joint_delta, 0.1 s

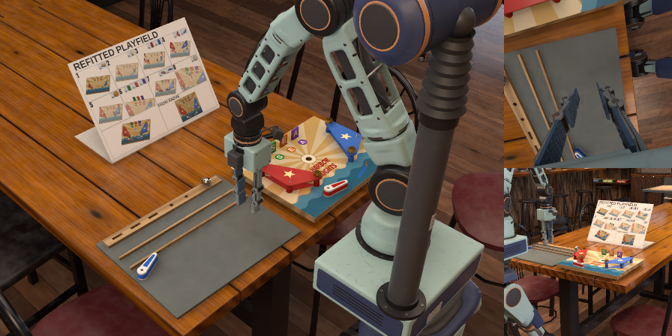R joints -17 24 -13 127 10 30 -94, 403 36 116, 0 -1 -100, -100 -2 0, 36. Torso joints 364. Base. Camera -446 907 1154, 55 -57 -61, -72 -69 0

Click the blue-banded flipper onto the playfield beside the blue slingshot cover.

R443525524452491519551500 B500500500
